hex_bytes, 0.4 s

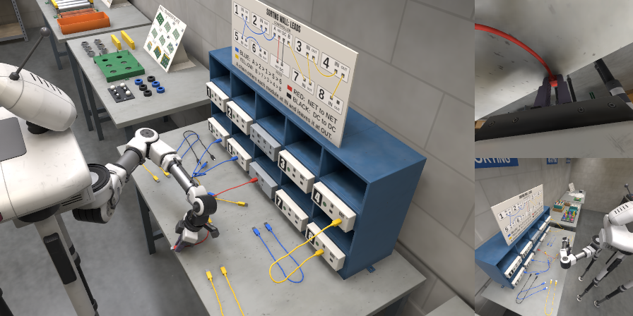R -210 1157 951, -46 89 -4, 8 0 -100, 14. Base. Camera 1173, 0 62 78, 100 0 0

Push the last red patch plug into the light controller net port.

76175857B6DB7DE5DAFFD800800800
